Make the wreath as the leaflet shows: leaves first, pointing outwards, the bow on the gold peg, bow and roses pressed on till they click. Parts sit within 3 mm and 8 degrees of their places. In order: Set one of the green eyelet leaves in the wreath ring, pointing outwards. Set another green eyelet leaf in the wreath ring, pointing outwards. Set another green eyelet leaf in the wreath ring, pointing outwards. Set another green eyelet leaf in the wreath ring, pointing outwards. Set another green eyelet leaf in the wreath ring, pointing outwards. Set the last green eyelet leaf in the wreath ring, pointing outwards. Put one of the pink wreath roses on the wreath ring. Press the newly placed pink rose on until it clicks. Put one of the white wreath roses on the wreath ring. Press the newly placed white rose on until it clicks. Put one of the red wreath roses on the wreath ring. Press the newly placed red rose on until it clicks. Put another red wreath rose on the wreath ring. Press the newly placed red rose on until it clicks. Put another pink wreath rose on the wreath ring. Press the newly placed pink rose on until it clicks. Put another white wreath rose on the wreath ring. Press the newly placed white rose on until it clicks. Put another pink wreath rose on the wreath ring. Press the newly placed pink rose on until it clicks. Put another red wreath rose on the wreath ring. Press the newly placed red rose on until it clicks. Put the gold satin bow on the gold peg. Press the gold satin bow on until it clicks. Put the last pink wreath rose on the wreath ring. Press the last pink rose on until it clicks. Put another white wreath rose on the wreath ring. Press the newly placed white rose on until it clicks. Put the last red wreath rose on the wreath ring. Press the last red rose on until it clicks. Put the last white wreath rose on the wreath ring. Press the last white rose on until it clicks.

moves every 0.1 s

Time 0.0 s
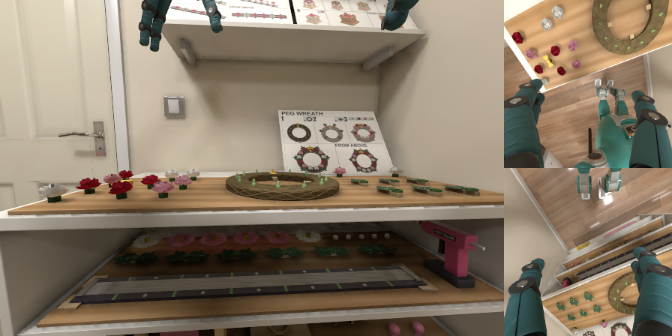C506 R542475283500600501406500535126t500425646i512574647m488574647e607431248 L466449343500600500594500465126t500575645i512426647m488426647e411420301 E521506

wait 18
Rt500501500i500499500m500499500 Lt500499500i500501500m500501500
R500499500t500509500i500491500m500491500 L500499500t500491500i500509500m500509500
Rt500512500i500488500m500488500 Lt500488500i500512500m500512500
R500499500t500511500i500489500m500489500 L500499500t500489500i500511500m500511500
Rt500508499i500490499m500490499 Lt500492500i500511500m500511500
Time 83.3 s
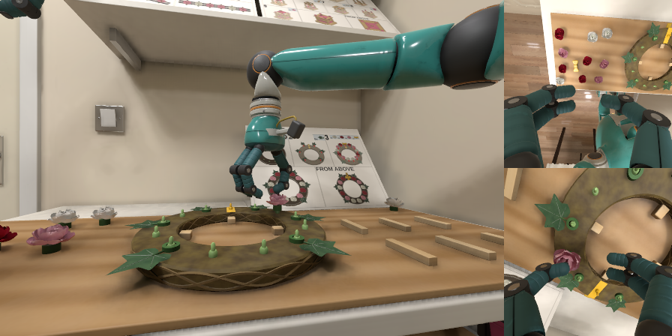C500 R505514343501600502427502432048t500467631i512532631m488532631e574462314 L413451312500600500599500516032t500525630i512476631m488476631e386423249 E491500

R512489505497501501500
R526486510498502501500
R542490516499504501500t500501497e529492490
R555497521500505500500t500501496
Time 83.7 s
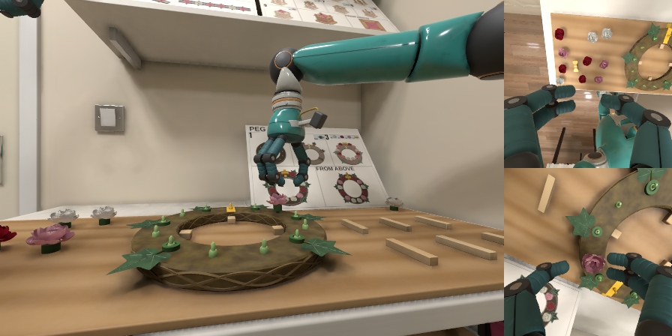C500 R519510348500600500424500435049t500466633i512532631m488532631e581460312 L413451312500600500599500516032t500525630i512476631m488476631e386423249 E491500

R560500523500506500500
R562500524500506500500
R562500525500506500500t500500499
R562500524500506500500e524499486
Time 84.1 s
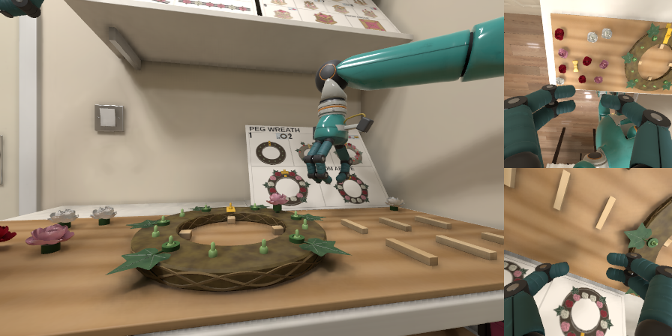C500 R546510358500600500418500442049t500466630i512532631m488532631e596461305 L413451312500600500599500516032t500525630i512476631m488476631e386423249 E491500

R563500524500506500500e520498487
R562500524501506500500e515499490
R562502524500507499500e510502493
R561500524500506499500e504502497
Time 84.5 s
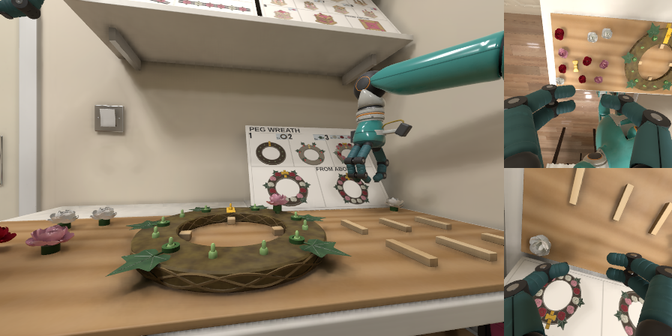C500 R574510369500600499413500450049t500466630i512532631m488532631e603461301 L413451312500600500599500516032t500525630i512476631m488476631e386423249 E491500

R556502522501505500500e500502501
R548505519501505500500
R532511513
R515516507500502499500
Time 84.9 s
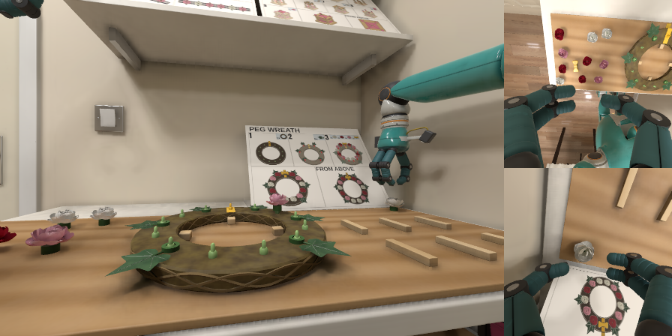C500 R592514376499600499411499455049t500466630i512532631m488532631e602463302 L413451312500600500599500516032t500525630i512476631m488476631e386423249 E491500

R505512503
hold
hold
hold
hold
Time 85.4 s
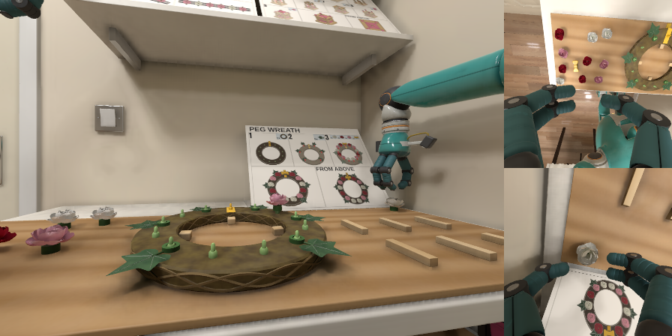C500 R592516376500600499410500456049t500466630i512532631m488532631e602464302 L413451312500600500599500516032t500525630i512476631m488476631e386423249 E491500

R500508501
R500517501
R500524501
R500526501501500500500
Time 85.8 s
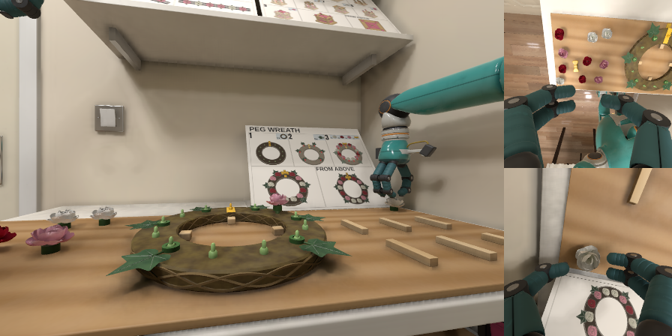C500 R592522376500600499410500456049t500466630i512532631m488532631e602467302 L413451312500600500599500516032t500525630i512476631m488476631e386423249 E491500

R500524500
R500519500
R500510500
R500503500
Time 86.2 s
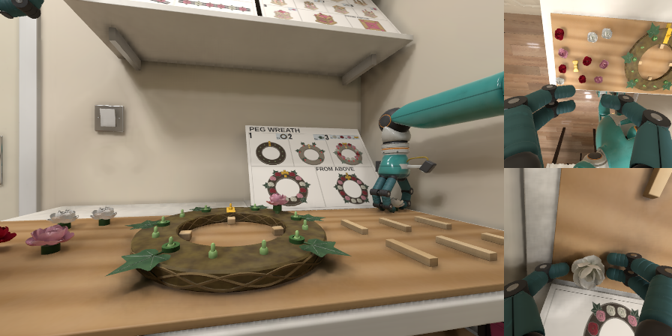C500 R592530376500600500410500456049t500466630i512532631m488532631e603471302 L413451312500600500599500516032t500525630i512476631m488476631e386423249 E491500

hold
hold
R500500500t500508500i500492500m500492500
R500499500t500512500i500488500m500488500
Ri500488500m500488500
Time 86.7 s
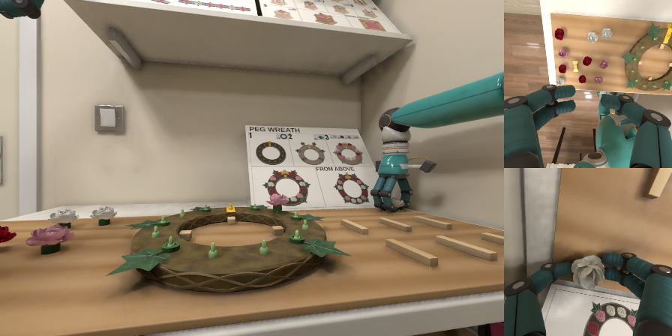C500 R592530376500600500410500456037t500472630i512527631m488526631e603471302 L413451312500600500599500516032t500525630i512476631m488476631e386423249 E491500

Rt500511500i500488500m500488500
Rt500508500i500488500m500488500
Rt500507500i500495500m500495500
Rt500506500i500495500m500495500
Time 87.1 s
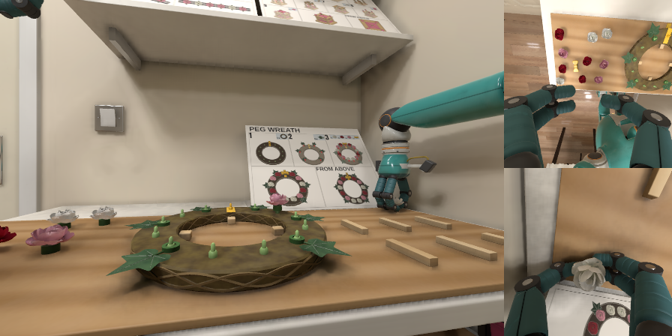C500 R592530376500600500410500456012t500484630i512514631m488514631e603470302 L413451312500600500599500516032t500525630i512476631m488476631e386423249 E491500

Rt500497499i500498499m500498499
Rt500500499i500497500
Ri500499499
Rt500504499i500497499m500497499
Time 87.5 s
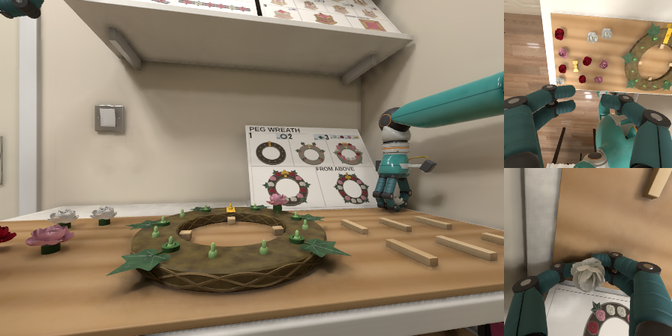C500 R592530376500600500410500456011t500484629i512512631m488512630e603470302 L413451312500600500599500516032t500525630i512476631m488476631e386423249 E491500

R500498500t500505497i500496498m500495498
R500490500
R499479500t500504498i500496498
R494464497
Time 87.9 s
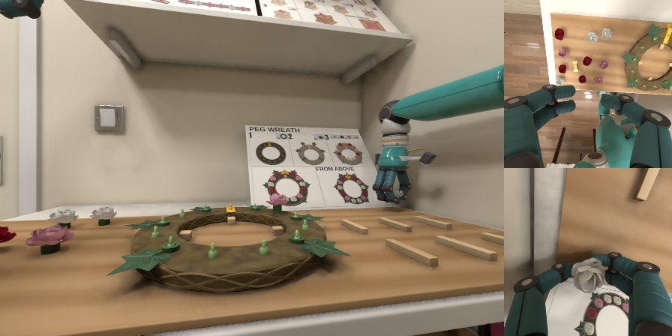C500 R592525376500600500410500456007t500486628i512510630m488510630e603469302 L413451312500600500599500516032t500525630i512476631m488476631e386423249 E491500

R486455492t500504499e500478498
R469466483499502500500i500496499m500496499e504481494
R452484475499504500500e507489493
R443495471500504500500e505495495
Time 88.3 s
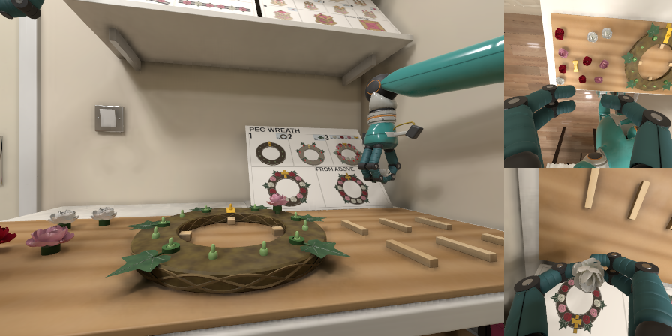C500 R576511368500600501409501459007t500486629i512510630m488510630e604462300 L413452312500600500599500516032t500525630i512476631m488476631e386423249 E491500

R441499470500504500500e500498500
R439501469499504500500t500503499i500498499m500498499e493498504
R438500469499504501500t500502499e488497508
R439501469499505501500i500499499e484499511
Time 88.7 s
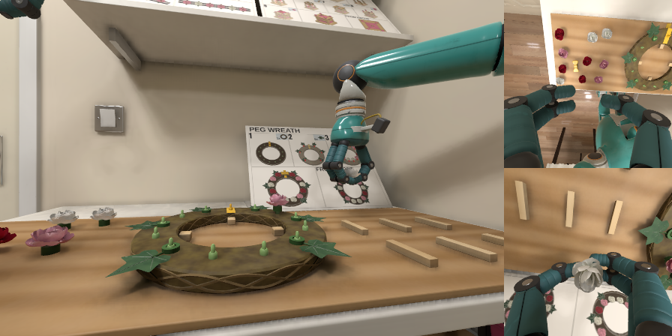C500 R552511356501600501407501464007t500486629i512510630m488509630e602460301 L413452312500600500599500516032t500525630i512476631m488476631e386423249 E491500

R441501470499505500500i500499500m500499500e480499514
R443500471499504500500t500501500e477497514
R447500473499504500500
R459500479
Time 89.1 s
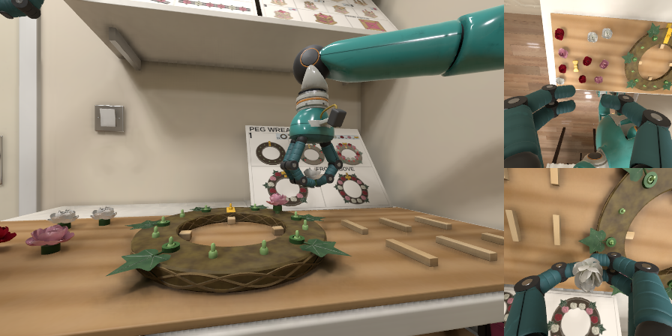C500 R525511343501600500404501471007t500485630i512510631m488510631e592459307 L413451312500600500599500516032t500525630i512476631m488476631e386423249 E491500

R472500486500502501500i500499499m500499499
R482500491500502501500
R488500494t500501499
R493500497
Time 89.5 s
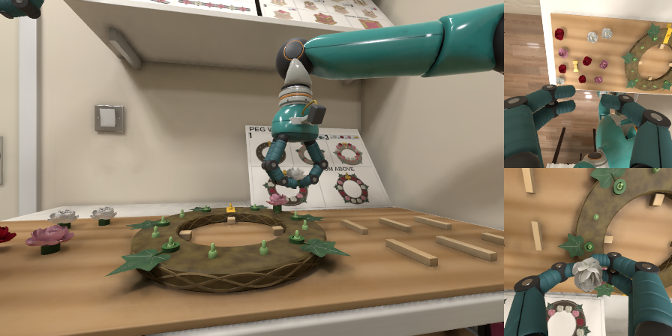C500 R518511339500600500404500473007t500485630i512510631m488510630e586459310 L413451312500600500599500516032t500525630i512476631m488476631e386423249 E491500

R496500498
hold
Rt500502499
Ri500498499m500498499
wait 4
